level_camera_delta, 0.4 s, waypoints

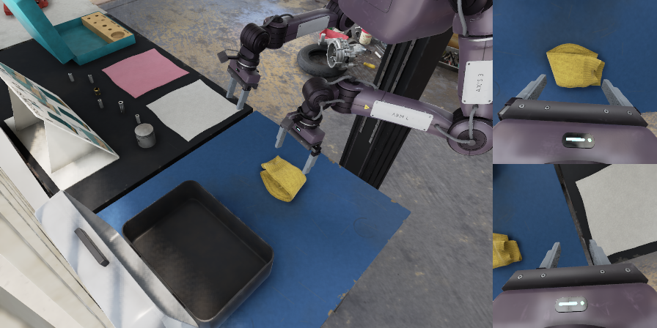R -14 699 881, -26 95 -16, -51 0 86, 56. L 156 722 660, -18 98 -12, -58 -1 81, 110. Base. Camera 820, 2 75 66, 100 -3 0

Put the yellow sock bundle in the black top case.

R500500501 L490564490503500496500 B500500500
